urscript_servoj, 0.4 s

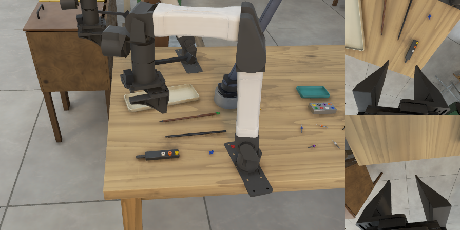R joints 0 25 75 80 90 3, 397 -295 115, -1 0 -100, 5 100 0, 63. L joints 26 9 86 87 90 31, 290 164 164, -1 1 -100, -8 100 1, 65. Camera 452 842 708, -21 -73 -64, -97 25 4
servoj([0.0064, 0.4398, 1.3112, 1.4029, 1.5684, 0.0582]) # right
rq_move(41) # right
servoj([0.4516, 0.1491, 1.4969, 1.5115, 1.5748, 0.5337]) # left
rq_move(33) # left

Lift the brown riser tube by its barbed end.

servoj([0.0854, 0.3320, 1.4084, 1.2833, 1.5249, 0.2895]) # right
rq_move(119) # right
servoj([0.5789, 0.1755, 1.5876, 1.3910, 1.5794, 0.6606]) # left
rq_move(105) # left
